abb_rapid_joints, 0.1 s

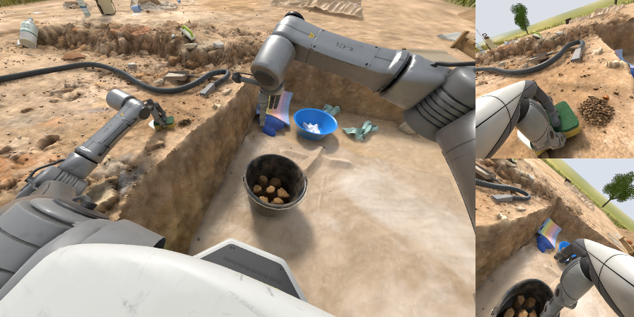R joints 93 24 -65 85 -123 91 -103, 622 107 605, 0 0 -100, 100 0 0, 104, tips 9 -10 133, 25 112 135, 7 113 135, -11 113 131. L joints 9 60 1 96 49 -61 46, 620 606 440, 18 -26 -95, -86 -50 -3, 25, tips 13 -19 134, 21 -38 116, 6 -81 136, -11 -80 132. Torso joints 257. Camera 125 29 951, 59 22 -77, 35 -94 0
T_ROB_R: MoveAbsJ [92.6,24.2,-65.4,85.4,-122.6,90.6,-102.7], vmax, fine, tool0;
T_ROB_R: g_MoveTo 103.7;
T_ROB_R: Set_thumb [8.8,-9.9,133.1];
T_ROB_R: Set_index [24.9,112.2,134.9];
T_ROB_R: Set_middle [6.5,112.7,135.4];
T_ROB_R: Set_ring [-11.4,113.1,131.4];
T_ROB_L: MoveAbsJ [8.6,60.0,0.9,95.9,49.3,-60.9,45.5], vmax, fine, tool0;
T_ROB_L: g_MoveTo 24.6;
T_ROB_L: Set_thumb [13.3,-18.5,134.2];
T_ROB_L: Set_index [21.0,-37.9,115.6];
T_ROB_L: Set_middle [6.2,-80.8,136.3];
T_ROB_L: Set_ring [-11.4,-80.3,131.9];
Set_torso [257.3];

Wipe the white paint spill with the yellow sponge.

T_ROB_R: MoveAbsJ [92.6,24.2,-65.4,85.4,-122.5,90.6,-102.8], vmax, fine, tool0;
T_ROB_L: MoveAbsJ [8.6,59.8,0.8,95.8,49.2,-60.9,45.5], vmax, fine, tool0;
T_ROB_L: g_MoveTo 9.7;
T_ROB_L: Set_thumb [14.6,-23.4,133.8];
T_ROB_L: Set_index [21.4,-38.4,116.9];
T_ROB_L: Set_middle [6.3,-77.2,135.7];
T_ROB_L: Set_ring [-11.3,-77.8,131.5];
